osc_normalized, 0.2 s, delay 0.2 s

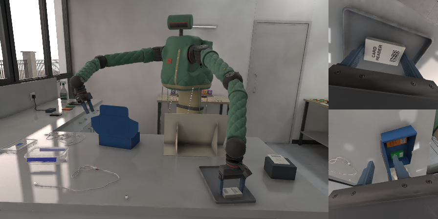R 903 -105 238, -19 36 -91, -91 -42 2, 46. L 788 861 19, 0 0 -100, 77 -64 0, 88. Base. Camera 1652 1192 590, -74 -63 -23, -65 76 2

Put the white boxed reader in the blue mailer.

[0.000, 0.000, 0.000, 0.000, 0.000, 0.000, 0.17, 0.003, -0.006, 0.001, 0.007, 0.001, 0.000, -0.48, 0.000, 0.000, 0.000]
